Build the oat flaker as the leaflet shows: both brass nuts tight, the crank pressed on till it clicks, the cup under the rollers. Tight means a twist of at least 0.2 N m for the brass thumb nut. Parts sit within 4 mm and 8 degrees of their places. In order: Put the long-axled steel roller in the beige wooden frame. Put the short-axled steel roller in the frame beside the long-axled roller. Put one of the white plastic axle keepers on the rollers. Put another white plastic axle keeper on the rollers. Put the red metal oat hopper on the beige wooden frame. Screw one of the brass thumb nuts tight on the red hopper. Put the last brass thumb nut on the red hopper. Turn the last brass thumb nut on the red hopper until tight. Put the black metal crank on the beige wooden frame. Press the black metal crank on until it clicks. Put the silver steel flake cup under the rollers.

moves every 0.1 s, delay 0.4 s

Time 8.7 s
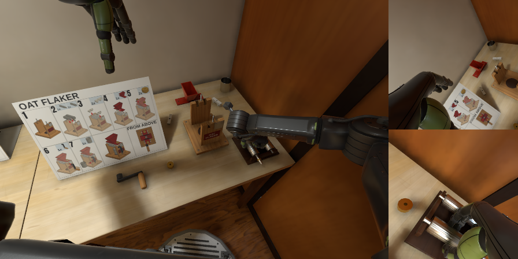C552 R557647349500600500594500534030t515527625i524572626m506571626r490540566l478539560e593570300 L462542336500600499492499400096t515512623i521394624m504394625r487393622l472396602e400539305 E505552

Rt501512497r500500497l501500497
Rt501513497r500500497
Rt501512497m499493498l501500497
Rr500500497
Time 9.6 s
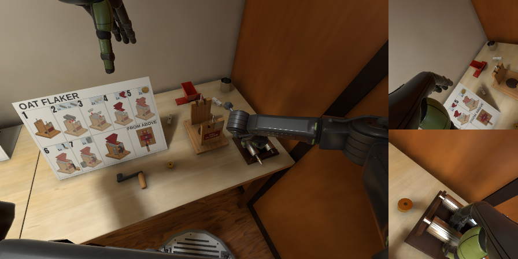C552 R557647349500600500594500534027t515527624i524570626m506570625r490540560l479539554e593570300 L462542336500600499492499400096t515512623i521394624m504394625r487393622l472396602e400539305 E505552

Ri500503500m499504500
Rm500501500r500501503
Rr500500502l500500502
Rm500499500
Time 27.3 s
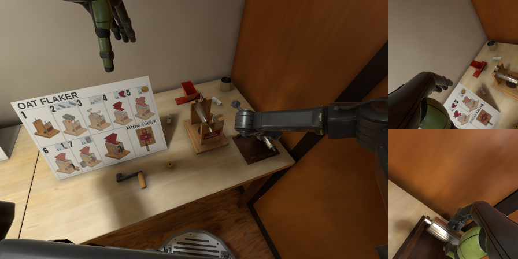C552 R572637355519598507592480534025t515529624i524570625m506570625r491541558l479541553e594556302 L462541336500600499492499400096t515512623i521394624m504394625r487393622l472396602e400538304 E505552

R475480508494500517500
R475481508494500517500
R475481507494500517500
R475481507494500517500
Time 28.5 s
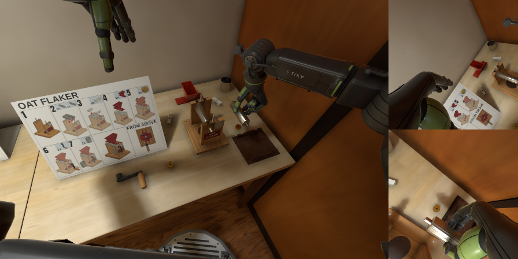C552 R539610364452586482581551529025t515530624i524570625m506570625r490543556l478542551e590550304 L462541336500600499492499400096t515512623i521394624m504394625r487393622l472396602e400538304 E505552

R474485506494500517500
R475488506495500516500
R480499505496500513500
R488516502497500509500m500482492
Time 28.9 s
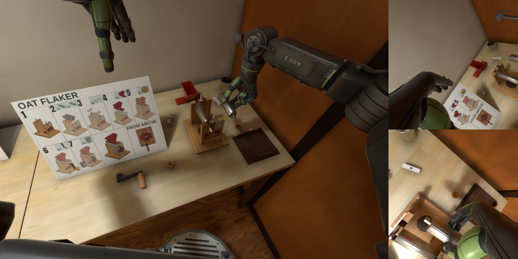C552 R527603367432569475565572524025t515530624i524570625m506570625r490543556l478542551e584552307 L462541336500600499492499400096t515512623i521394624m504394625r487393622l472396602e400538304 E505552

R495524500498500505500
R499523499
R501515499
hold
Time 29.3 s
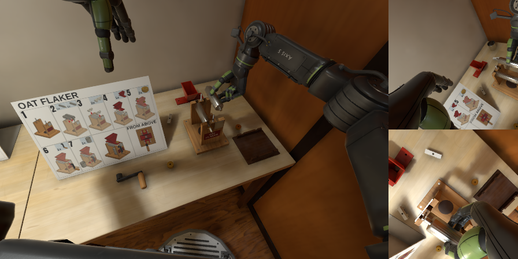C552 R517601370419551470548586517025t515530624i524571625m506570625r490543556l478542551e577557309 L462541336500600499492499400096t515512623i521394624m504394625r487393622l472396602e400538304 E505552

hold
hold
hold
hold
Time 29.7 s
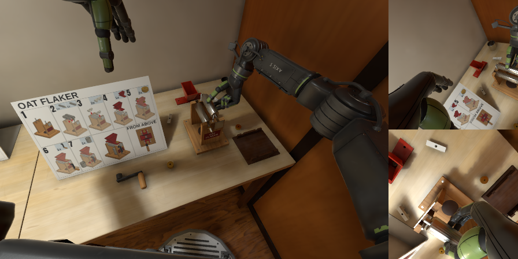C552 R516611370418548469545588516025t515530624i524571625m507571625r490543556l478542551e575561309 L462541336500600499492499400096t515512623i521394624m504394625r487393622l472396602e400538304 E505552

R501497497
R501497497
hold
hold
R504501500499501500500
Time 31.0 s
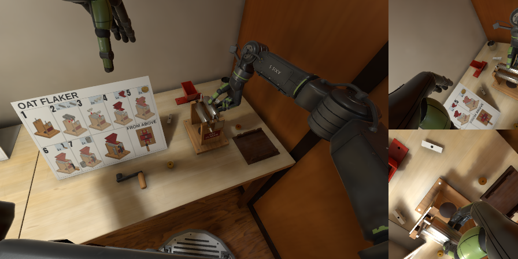C552 R517613370418548469546588514025t516530624i524571625m507571625r490543556l478542551e574561309 L462541336500600499492499400096t515512623i521394624m504394625r487393622l472396602e400538304 E505552

R500503498
R501503499
R501503499
R501503498
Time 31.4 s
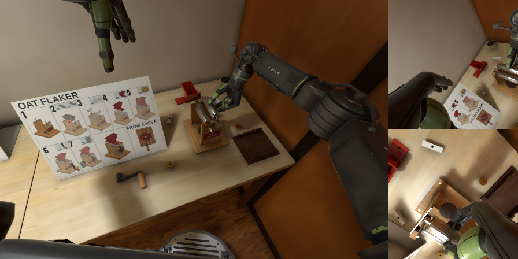C552 R517614371418548469546587515025t516531624i524571625m507571625r490543556l478542551e573562309 L462541336500600499492499400096t515512623i521394624m504394625r487393622l472396602e400538304 E505552

R501503498
R501504498
R500503498
R500503498
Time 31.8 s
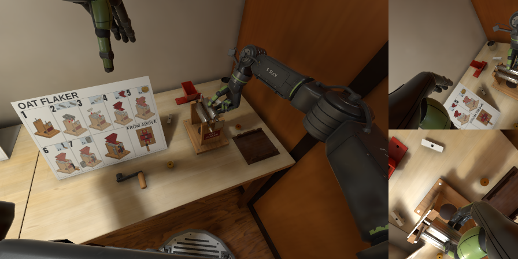C552 R517616371418548469546587515025t515531624i524571625m507571625r490543556l478542551e572563309 L462541336500600499492499400096t515512623i521394624m504394625r487393622l472396602e400538304 E505552

R501503499
R501502499
hold
hold
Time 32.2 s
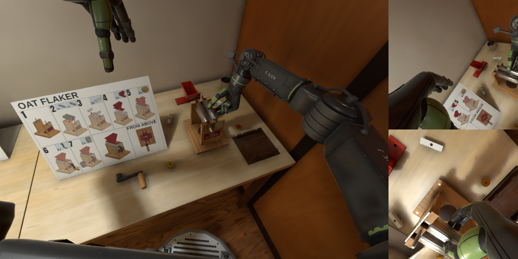C552 R517619371418548469546587515025t515531624i524571625m507571625r490543556l478542551e572564309 L462541336500600499492499400096t515512623i521394624m504394625r487393622l472396602e400538304 E505552

hold
R501498499
hold
hold
hold
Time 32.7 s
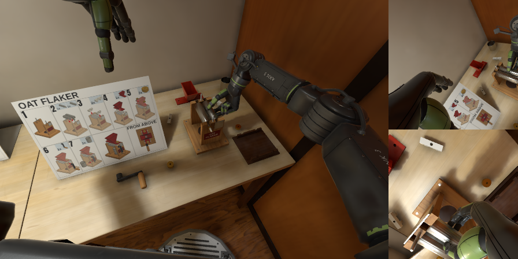C552 R517620371418548469546587515025t515530624i524570625m507570625r490543556l478542551e571564310 L462541336500600499492499400096t515512623i521394624m504394625r487393622l472396602e400538305 E505552

R500499498t503518494i498490498m499488496
Rt500503500i500498500m500498500
Rt500498500i500502500m500502500
Rt500497500i500504500m500504500
Rt500490500i500508500m500508500r500499501l500499501
Rt500487500i500508500m500509500r500499502l501498503
Rt500491500i500503500m500504500r500498506l501498505
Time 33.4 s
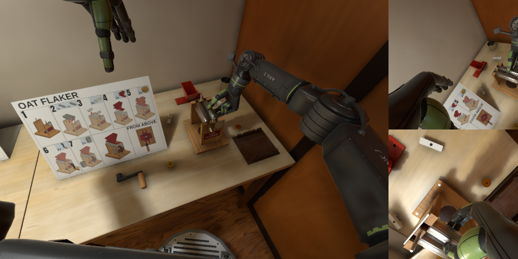C552 R517620371418548469546587515028t515528624i524571626m507571625r490543556l478542551e571564309 L462541336500600499492499400096t515512623i521394624m504394625r487393622l472396602e400538305 E505552

Ri500499500m499499500r500499504
Rr500497504
Rr500499505l500500502
Rm500499500
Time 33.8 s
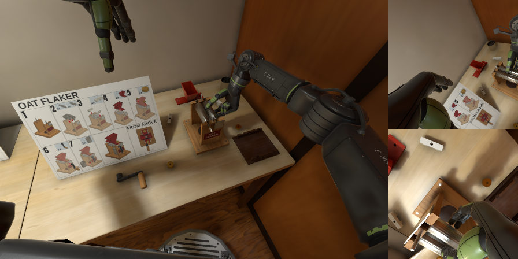C552 R517620371418548469546587515048t515517624i524579626m507580625r490542558l479540554e571564309 L462541336500600499492499400096t515512623i521394624m504394625r487393622l472396602e400538305 E505552

Rl500500502
Rl500500502
R505497500r500500501
R512493503
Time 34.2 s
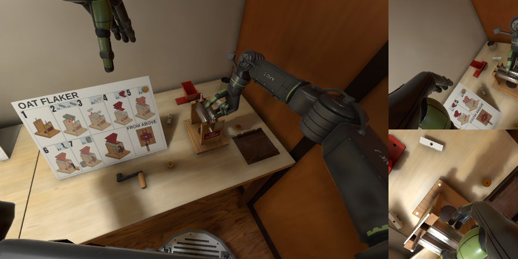C552 R517620371418548469546587515046t515516624i524577626m506577625r490540565l479539557e571564309 L462541336500600499492499400096t515512623i521394624m504394625r487393622l472396602e400538305 E505552

R519487505
R522482505l501500501
R521476505500500501500
R516470504
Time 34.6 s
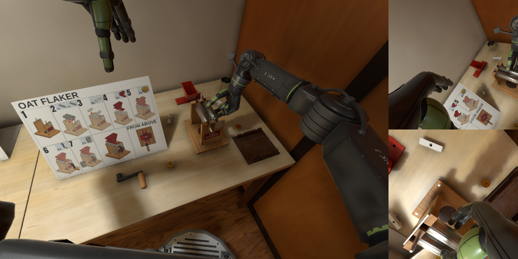C552 R519619372418548469546587515046t515516624i524577626m506577625r490540566l478539559e571564310 L462541336500600499492499400096t515512623i521394624m504394625r487393622l472396602e400538305 E505552

R511467502
R507464501
R506463500
R503462499
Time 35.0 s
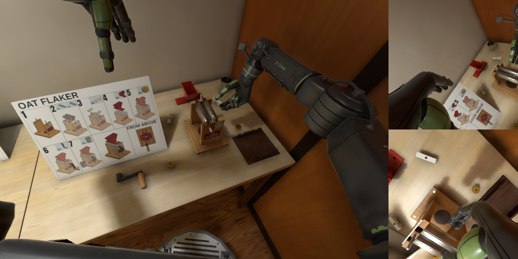C552 R528609375418548469545588515046t515516624i524577626m506577625r490540566l479539560e572558310 L462541336500600499492499400096t515512623i521394624m504394625r487393622l472396602e400538304 E505552

R501464498
R500471497
R501482497
R500492497
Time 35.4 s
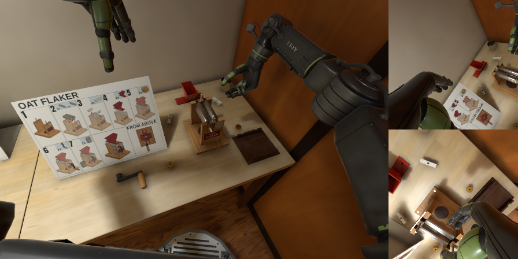C552 R530593376418548469545588515046t515516624i524577626m506577625r490540566l479539560e571550311 L462541336500600499492499400096t515512623i521394624m504394625r487393622l472396602e400538305 E505552

R500498497
hold
hold
hold
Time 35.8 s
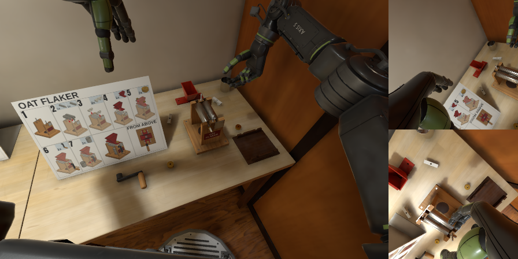C552 R530585376418548469545588515046t515516624i524577626m506577625r490540566l479539560e570545311 L462541336500600499492499400096t515512623i521394624m504394625r487393622l472396602e400538305 E505552

hold
hold
R501500497
hold
R501499497
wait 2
B505505506
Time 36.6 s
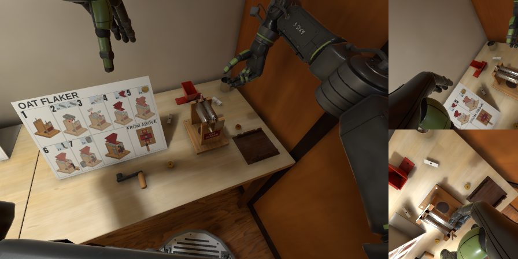C552 R530585376418548469545588515046t515516624i524577626m506577625r490540566l479539560e571546311 L462541336500600499492499400096t515512623i521394624m504394625r487393622l472396602e400538305 E505552

B515514519
B526525533
B533533542
B535535543
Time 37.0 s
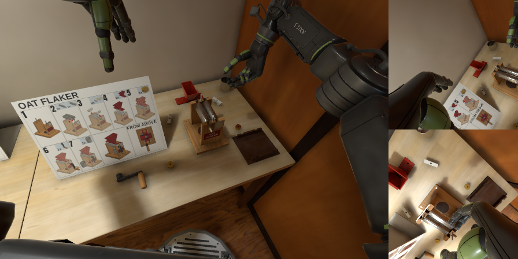C552 R530585376418547469545588515046t515516624i524577626m506577625r490540566l479539560e570546312 L462541336500600499492499400096t515512623i521394624m504394625r487393622l472396602e399538305 E505552

B532531539
R502497495501500500500 B523522529
B511510514
hold
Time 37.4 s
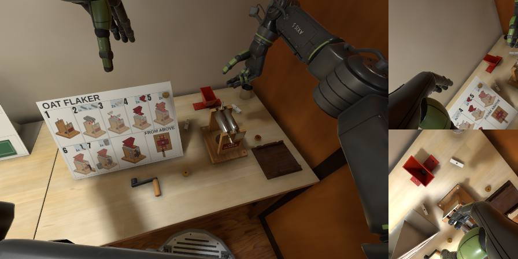C552 R529586376418548468545588515046t515516624i524577626m506577625r490540566l479539560e569546311 L462542337500600499492499400096t515512623i521394624m504394625r487393622l472396602e399538304 E505552

R508497491
hold
hold
hold
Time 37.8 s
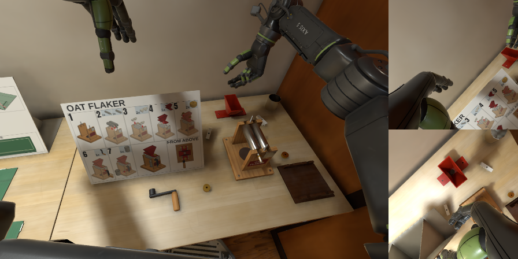C552 R531585375418548469546588515046t515516624i524577626m506577625r490540566l479539560e576546309 L464541335501600499492499400096t515512623i521394624m504394625r487393622l472396602e403537303 E505552

hold
hold
hold
hold
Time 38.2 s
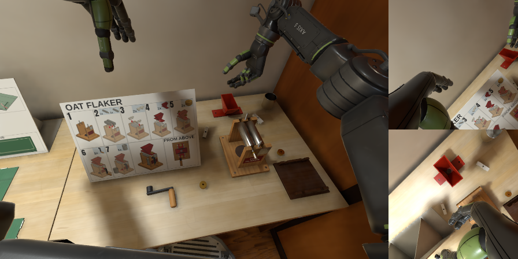C552 R530585376418548469545588515046t515516624i524577626m506577625r490540566l479539560e571546311 L462542337500600499492499400096t515512623i521394624m504394625r487393622l472396602e400538305 E505552

E499500
E486502
L499500500 E459506
E432510
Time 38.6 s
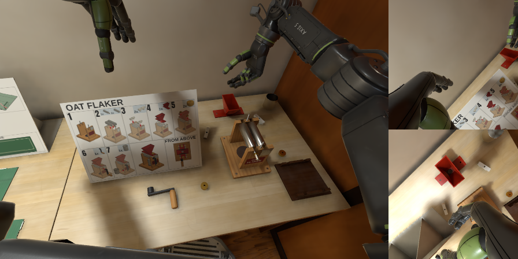C552 R530585376418548469545588515046t515516624i524577626m506577625r490540566l479539560e572546311 L462541336500600499492499400096t515512623i521394624m504394625r487393622l472396602e400538305 E505552

E419512
E430510
hold
hold
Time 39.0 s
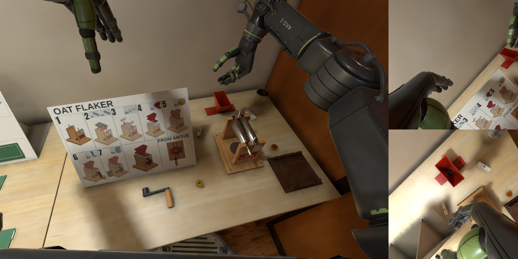C553 R510585379423548458543588521046t515516624i524577626m506577625r490540566l479539560e560545320 L448541330500600499506499400096t515512623i521394624m504394625r487393622l472396602e391538290 E497553

hold
hold
hold
hold
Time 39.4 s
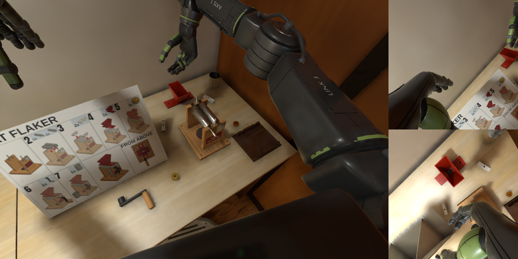C555 R476584378435548441537588531046t515516624i524577626m506577625r490540566l479539560e538545332 L427541316500600499529499404096t515512623i521394624m504394625r487393622l472396602e381537263 E483555

hold
R509505503503499497500t500505500i500494500m500495500
R517512509506498494500
R524518514509498491500i500494500m500495500
R529523517512497488500t500504500m500497500
R531526519513496487500t501507499i499495499m500496499r500500499l500500499
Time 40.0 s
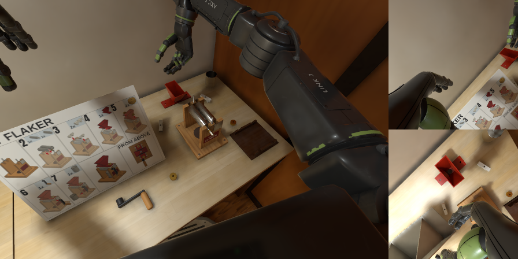C555 R475585378436548440537587532045t515516624i524577626m506577625r490540566l479539560e537545332 L427541315500600499530499404096t515512623i521394624m504394625r487393622l472396602e381537262 E483555

R532526520514496487500t500502500i499500500m500499500r500501500l499500500
R532526519514497488500t501507499i499496499m500495499r500500499l500500499
R532527519514497488500t500498500i500502500m500501500r500500501l500500501
R532527519514496488500
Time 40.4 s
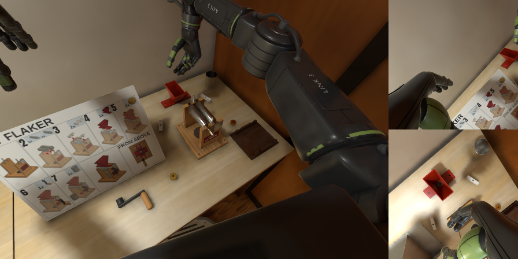C555 R486594385447566446548575546033t515522624i524570626m506571625r490540566l479539560e540546333 L427541315500600499530499404096t515512623i521394624m504394625r487393622l472396602e381537262 E483555

R532527519514496487500t499496501
R531527519515497488500
R530528519515497489500r500500499
R526531515512497491500
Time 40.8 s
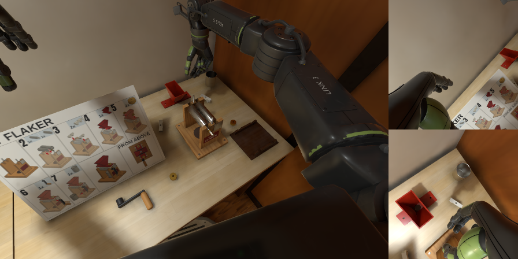C555 R500607395464584460557554562027t516526624i523568625m506568625r490540566l479539559e547550334 L427541315500600499530499404096t515512623i521394624m504394625r487393622l472396602e381537262 E483555

R519533510509498493500
R510531504506499496500
R503525500
R500513498
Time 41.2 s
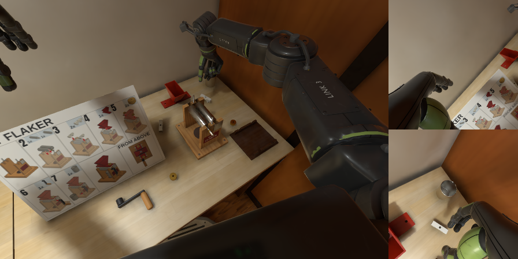C555 R514620405482596477560529574032t515523624i523570625m506570625r490540566l479539560e552554334 L427541315500600499530499404096t515512623i521394624m504394625r487393622l472396602e381537262 E483555

R500503498
hold
hold
hold
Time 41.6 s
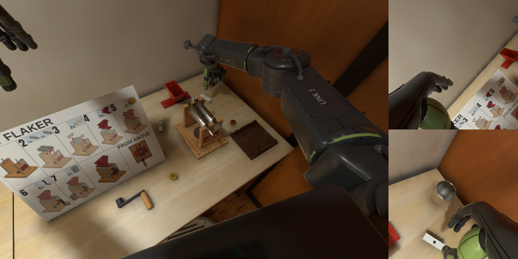C555 R518633407487598483560521577032t515523624i523570625m506570625r490540566l479539560e551560333 L427541315500600499530499404096t515512623i521394624m504394625r487393622l472396602e380537262 E483555

hold
R499498499
hold
R500498499
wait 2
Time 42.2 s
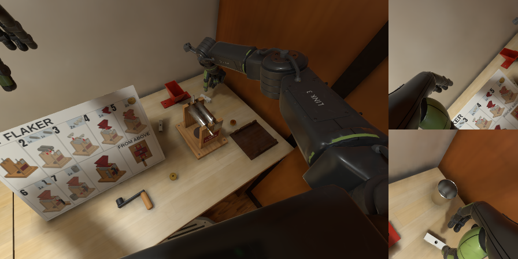C555 R518633407487598484560521577032t515523624i523570625m506570625r490540566l479539560e551560333 L427541315500600499530499404096t515512623i521394624m504394625r487393622l472396602e381537262 E483555

R497508497
R494517495500501500500
R494521495
R496521495
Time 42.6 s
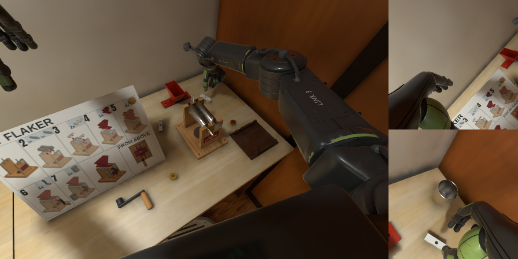C555 R517633407487598483560521577032t515523624i523570625m506570625r490540566l479539560e550560333 L427541315500600499530499404096t515512623i521394624m504394625r487393622l472396602e381537262 E483555

R498519495
R498514496
R500507497
hold
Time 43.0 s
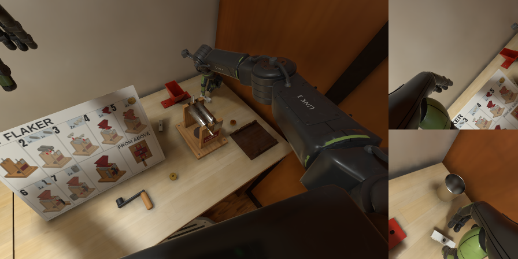C555 R515642406487598483561521576032t515523624i523570625m506570625r490540566l479539560e546565332 L427541315500600499530499404096t515512623i521394624m504394625r487393622l472396602e381537262 E483555

R501499498
hold
hold
hold
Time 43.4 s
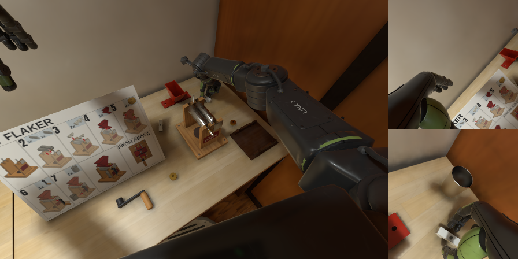C555 R514646405487598484561521576032t515523624i523570625m506570625r490540566l479539560e544568331 L427541315500600499530499404096t515512623i521394624m504394625r487393622l472396602e381537262 E483555

Rt500506500i500496500m500496500
hold
Ri500496500m500496500
Rt500505500i500496500m500496500
Rt500504500i500496500m500496500
Rt500504500i500496500m500496500
Rt500505500i500496500m500496500
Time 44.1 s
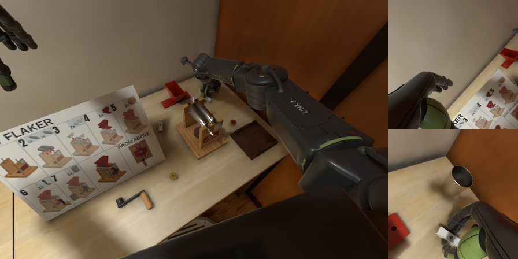C555 R514646405487598484561521576024t515528624i523567625m506567625r490540566l479539560e544568331 L427541315500600499530499404096t515512623i521394624m504394625r487393622l472396602e381537262 E483555

Rt500505500i500496500m500496500
Rt500505500i500496500m500496500
Rt500503499i500499500m500499500
Rt501510496i499497498m500497498r500500498l500500498
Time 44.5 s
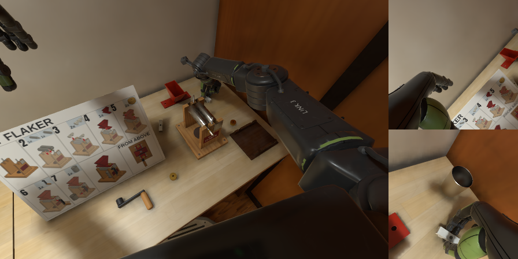C555 R514646405487598484561521576015t515532625i523562625m506562625r490540566l479539560e544568331 L427541315500600499530499404096t515512623i521394624m504394625r487393622l472396602e381537262 E483555

Rt502516494i499494497m500494497r500500497l501500497
Rt502517493i499492497m499493496
Rt501515495m499492497r500500497l501501497
Rr500500497
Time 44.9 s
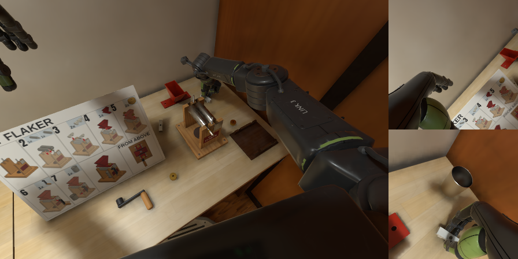C555 R514646405487598484561521576012t515534625i524560626m506561626r490540566l479539560e544568331 L427541315500600499530499404096t515512623i521394624m504394625r487393622l472396602e381537263 E483555

Rl500500498
Rr500500497l500500498
R501492498
R501481498r500501497l500501498
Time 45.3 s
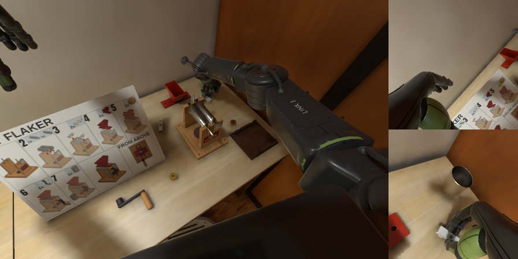C555 R514646405487598484561521576009t515536624i524561625m506561625r490540562l479540556e544568331 L427541315500600499530499404096t515512623i521394624m504394625r487393622l472396602e381537262 E483555

R501468498500499500500
R500460496500497500500l500501498
R500457494500493500500r499501498l500501498
R498458491500487500500
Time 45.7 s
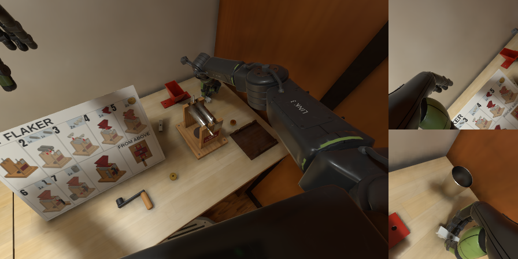C555 R514644405487598484561521576009t515536624i524560625m506560625r491540559l479540554e546565332 L427541315500600499530499404096t515512623i521394624m504394625r487393622l472396602e381537262 E483555

R497461490500483500500
R497464489500482500500r500502499
R496465489500481500500
R496465489499481500500
